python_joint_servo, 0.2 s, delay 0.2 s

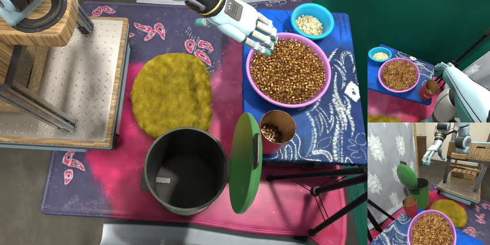R joints 34 15 24 137 -19 -8 22, 752 -106 640, 3 17 -98, 98 -19 0, 96, tips 15 -37 106, 21 130 107, 4 131 108, -13 131 105, -30 124 85. Torso joints 275. Camera 665 -537 1235, -3 33 -94, 100 6 -1
arm.servo_j([0.587, 0.265, 0.421, 2.384, -0.338, -0.131, 0.388])
arm.gripper.move(0.096)
arm.move_thumb(0.015, -0.037, 0.106)
arm.move_index(0.021, 0.130, 0.107)
arm.move_middle(0.004, 0.131, 0.108)
arm.move_ring(-0.013, 0.131, 0.105)
arm.move_little(-0.030, 0.124, 0.085)
torso.move(0.275)

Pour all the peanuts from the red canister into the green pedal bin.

arm.servo_j([0.266, 0.443, 0.141, 2.385, 0.090, -0.420, 0.367])
arm.move_thumb(0.015, -0.036, 0.106)
arm.move_index(0.021, 0.130, 0.108)
arm.move_middle(0.004, 0.131, 0.109)
arm.move_little(-0.031, 0.125, 0.083)
